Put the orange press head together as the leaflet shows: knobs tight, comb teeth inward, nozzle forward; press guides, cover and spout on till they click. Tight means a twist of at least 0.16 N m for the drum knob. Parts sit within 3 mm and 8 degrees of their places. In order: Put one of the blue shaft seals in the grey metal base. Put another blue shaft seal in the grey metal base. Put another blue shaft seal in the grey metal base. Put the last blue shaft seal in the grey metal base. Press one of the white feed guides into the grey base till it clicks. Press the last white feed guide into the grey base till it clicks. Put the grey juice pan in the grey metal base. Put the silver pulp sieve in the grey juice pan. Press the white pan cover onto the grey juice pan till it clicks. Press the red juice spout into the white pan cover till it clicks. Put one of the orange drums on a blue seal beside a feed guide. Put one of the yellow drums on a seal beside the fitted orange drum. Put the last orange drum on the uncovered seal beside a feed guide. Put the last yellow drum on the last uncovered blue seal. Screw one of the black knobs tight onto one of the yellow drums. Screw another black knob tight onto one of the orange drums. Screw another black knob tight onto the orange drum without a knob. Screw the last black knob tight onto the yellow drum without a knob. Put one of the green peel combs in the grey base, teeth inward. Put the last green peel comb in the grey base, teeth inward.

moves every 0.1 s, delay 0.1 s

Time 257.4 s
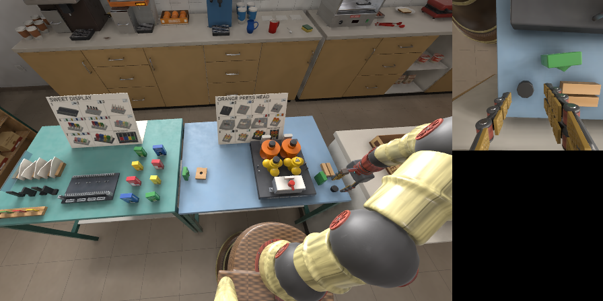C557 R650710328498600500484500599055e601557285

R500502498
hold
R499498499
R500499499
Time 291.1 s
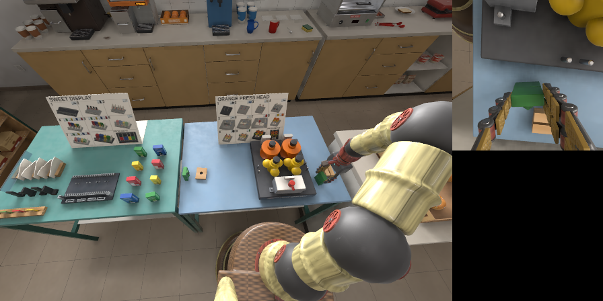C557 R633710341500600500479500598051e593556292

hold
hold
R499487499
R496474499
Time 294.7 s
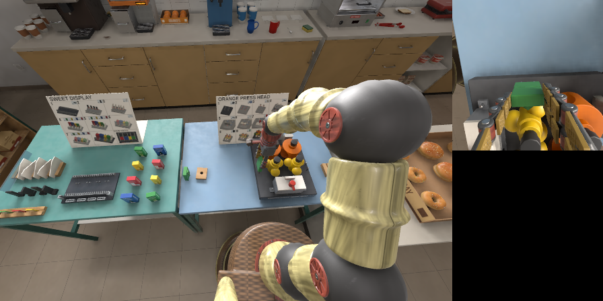C557 R549689352501600500495500600051e550540284

hold
R503504500
R504509500
R503510499
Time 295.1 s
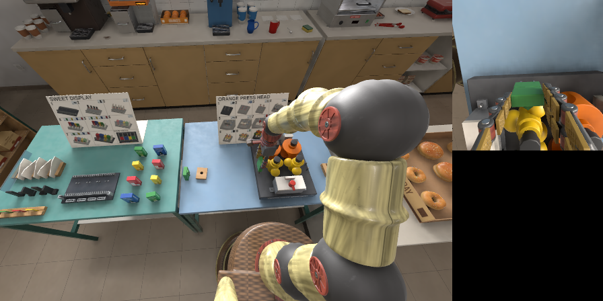C557 R550691353501600500495500600051e551540285

R502508499
R501511499
R501514499
R501513499
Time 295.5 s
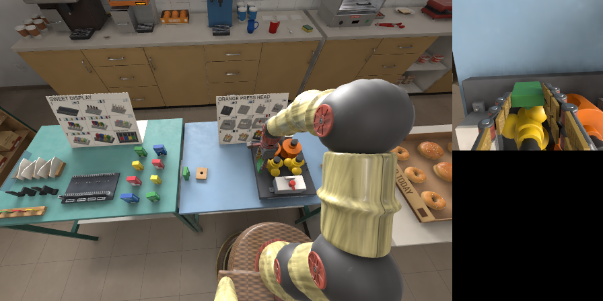C557 R550696353501600500495500600051e551543288

R501509499
R501504499
hold
hold
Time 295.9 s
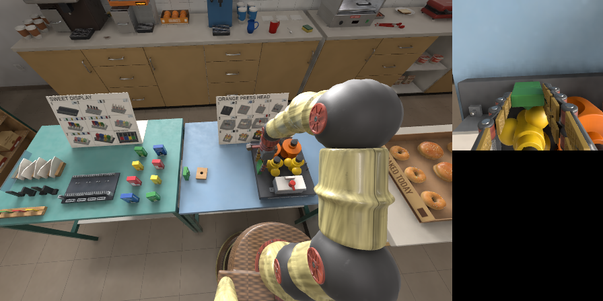C557 R550699353501600500495500600051e551545291

R501500499500500501515
R501499499
R501499499500500500500
hold
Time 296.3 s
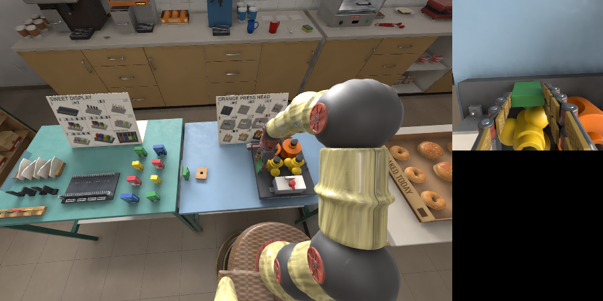C557 R550699353500600500495500600052e551545291

hold
hold
hold
hold
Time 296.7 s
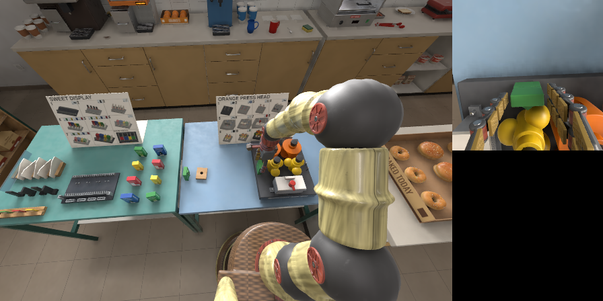C557 R550699353500600500495500600066e551545291

R501498499
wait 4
R501498498
hold
hold
hold
R499486499500500500506
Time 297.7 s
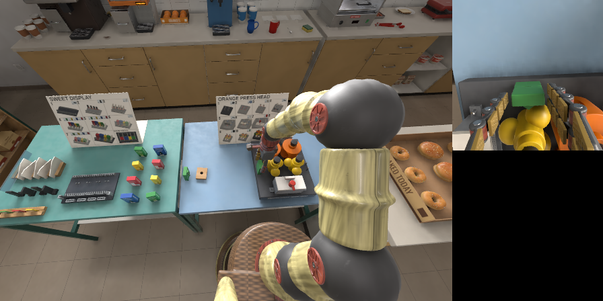C557 R550699353500600500495500600066e551545291

R495475499
R478475498
R459484496
R448495497500501500500
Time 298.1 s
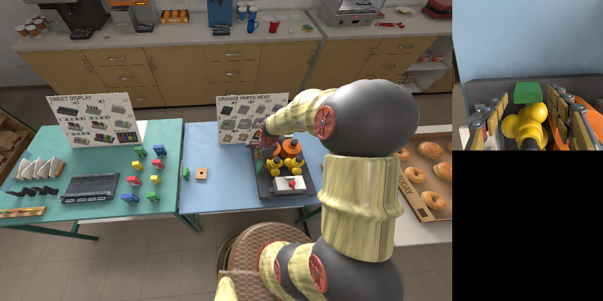C557 R546692353500600500495500600069e549541286

R445502498
R444505497500501501500
R444504497500501502500
R444505496500501502500
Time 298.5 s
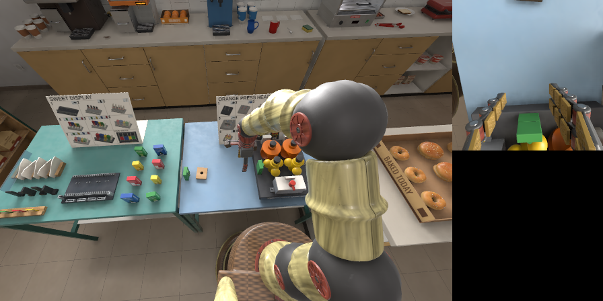C557 R523692352502600500496500600072e540542286

R444505496500501502500
R444505496500501502500
R444505497
R444505497500501501500
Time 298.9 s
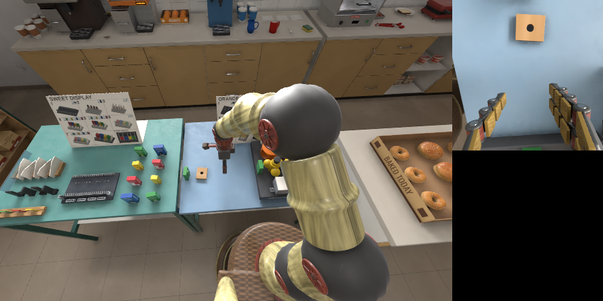C557 R499694351501600500498500600072e529545289

R445505497
R444505496500501502500
R444505496500501502500
R445505497
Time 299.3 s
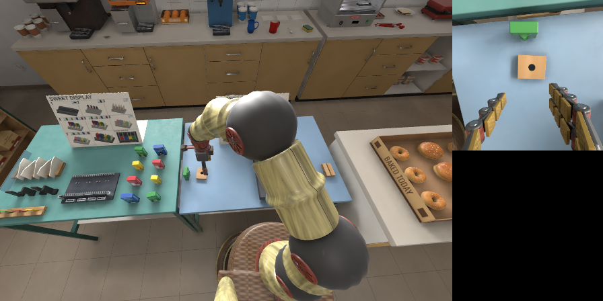C557 R476697350501600500499500600072e517550291

R447505497500501501500
R456504497
R468502498501501502500
R484500499
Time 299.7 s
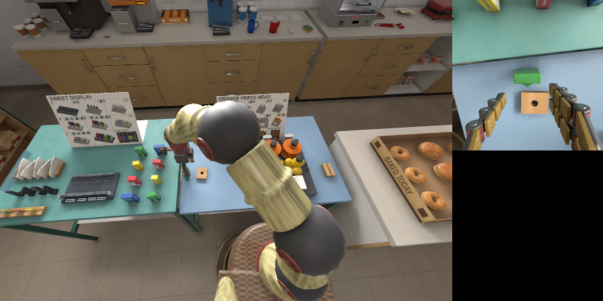C557 R454700349501600499500501600072e505557293

hold
R501498499
hold
R500500499
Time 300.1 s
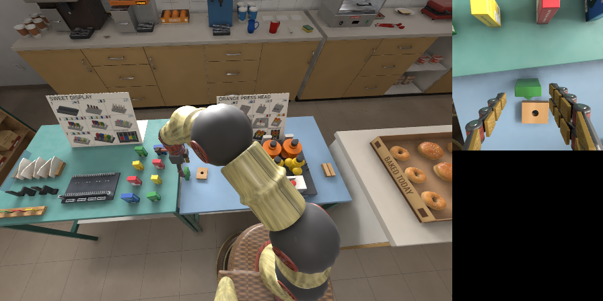C557 R450700349500600500501500600072e503558293

R501505500500501500500
R502512500
R502517500499501500500
R502518499
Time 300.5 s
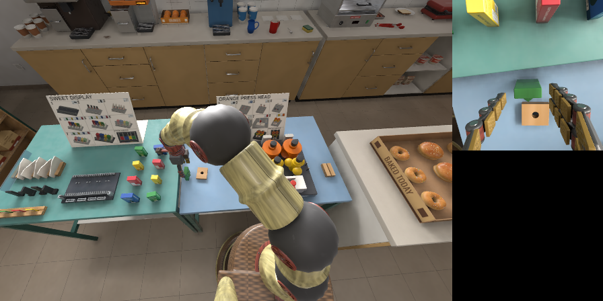C557 R450703350500600500502500600072e502559294

R501514499500501500500
R501510499
R501504499
hold
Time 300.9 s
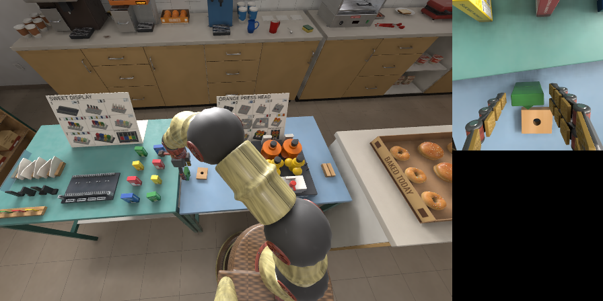C557 R450710349500600499503501600072e500563297

hold
R501498499501500500470
hold
hold
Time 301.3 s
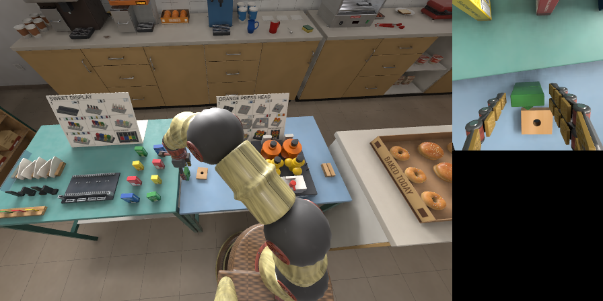C557 R450710349500600500503500600072e500564297

hold
hold
hold
hold
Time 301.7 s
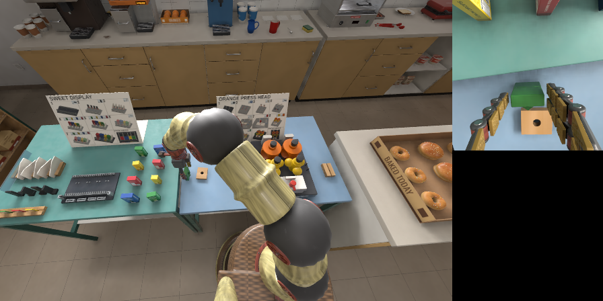C557 R450710349500600500503500600060e500564297

hold
hold
hold
hold
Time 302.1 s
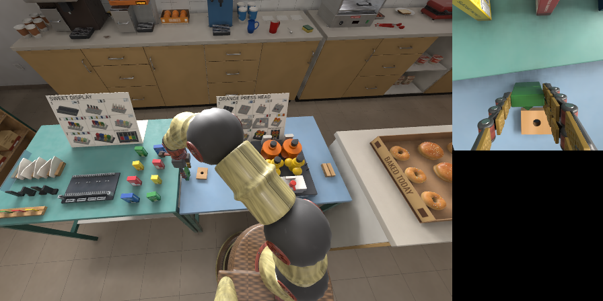C557 R450710349500600500503500600051e500564297

hold
R503486499500499501500
R508475499500496501500
R522468500500488500500
R537471500500480499500
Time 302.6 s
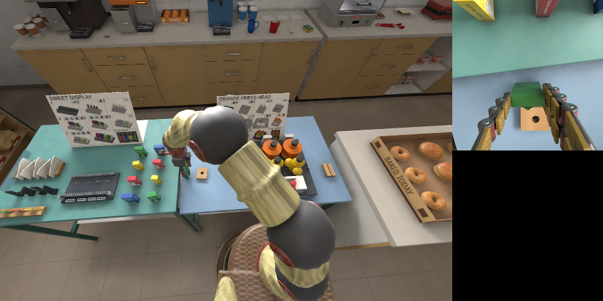C557 R452706349499600500501500600051e503560295

R546475502500476499500
R549479502500474499500
R550481502499473499500
R550481501500473499500
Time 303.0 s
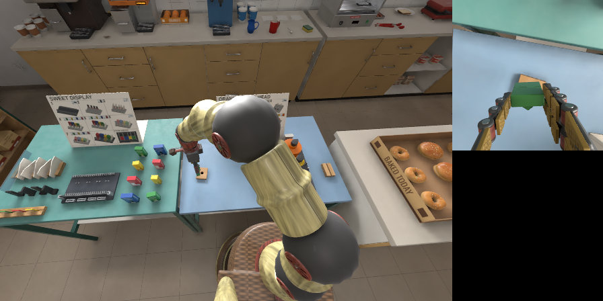C557 R469695350499600500468499595051e514551291

R550481501500473499500
R550481501500473498500
R550480502500473498500
R550481502500473499500
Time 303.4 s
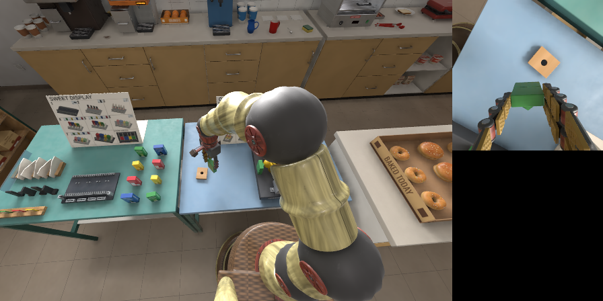C557 R489688351499600500433500575051e527544286

R550481502500473499500
R551481502500473498500
R550480502500473498500
R550480502500473499500
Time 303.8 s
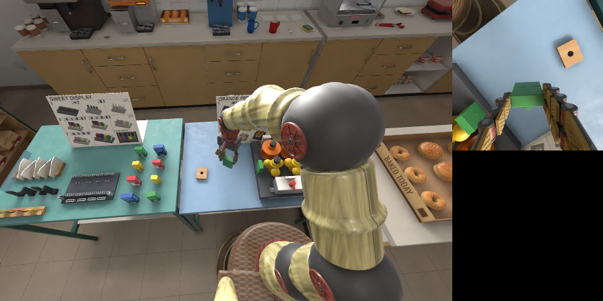C557 R510680352499600500410499543051e537538280

R550481501500473499500
R551481502500473499500
R550481502501473498500
R550480502501473498500
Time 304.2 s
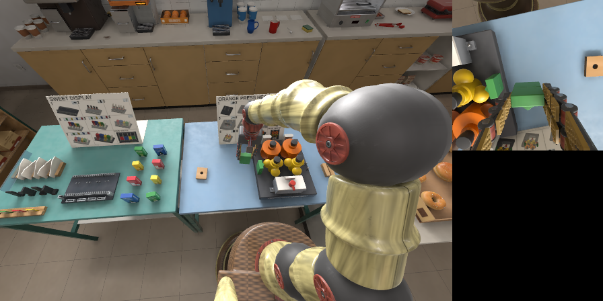C557 R530673353499600499400499504051e546535275

R550482502500473498500
R551484502500473498500
R551488502500473499500
R551491502500473499500
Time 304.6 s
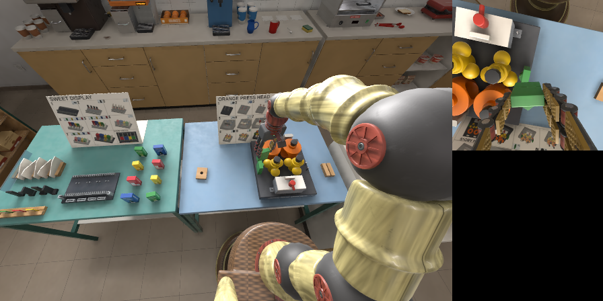C557 R551666354499600500406500465051e552532270

R551495502500473498500
R550498502500473498500
R550499502500473498500
R550499502500473499500
